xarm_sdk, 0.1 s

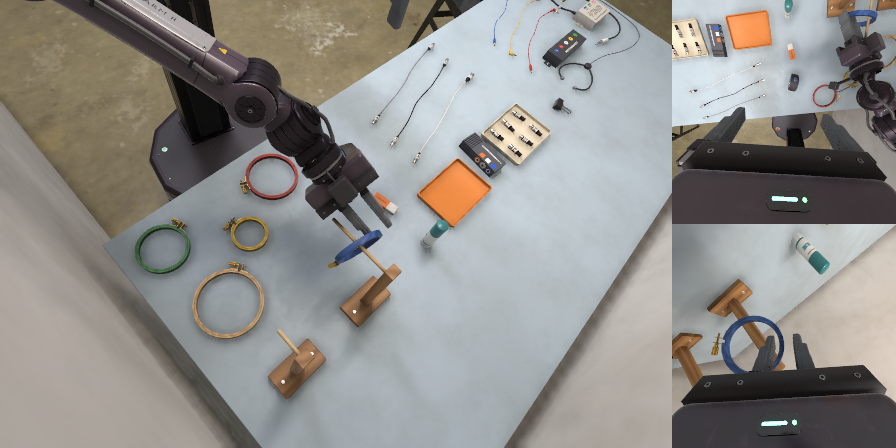R 770 22 173, 80 32 -51, 0 84 54, 25. L 590 171 406, 0 0 -100, 0 -100 0, 110. Camera 905 -240 725, -28 33 -90, 53 83 14
right.set_servo_cartesian([769.8, 21.6, 173.2, 133.4, 42.5, 144.6])
right.set_gripper_position(194)
left.set_servo_cartesian([590.5, 171.3, 405.7, -180.0, 0.0, 0.0])
left.set_gripper_position(850)

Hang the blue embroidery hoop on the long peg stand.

right.set_servo_cartesian([763.4, 19.0, 178.0, 133.3, 42.6, 144.6])
left.set_servo_cartesian([590.7, 171.5, 405.6, -180.0, 0.0, 0.0])
